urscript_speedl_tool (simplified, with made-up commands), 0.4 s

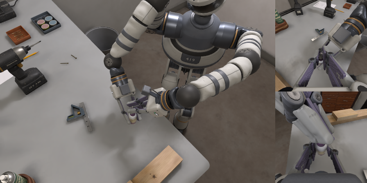R -13 762 391, 33 61 -72, -91 -1 -42, 29. L -11 690 392, -71 68 20, 25 -3 97, 9. Camera 858, 1 83 56, 100 -1 0

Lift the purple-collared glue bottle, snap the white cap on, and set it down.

right: speedl(in_tool([0.000, 0.000, 0.000, 0.00, 0.00, 0.00]), a=5)
right: rq_move(209)
left: speedl(in_tool([0.002, 0.000, 0.000, 0.00, 0.00, 0.00]), a=5)
left: rq_move(159)
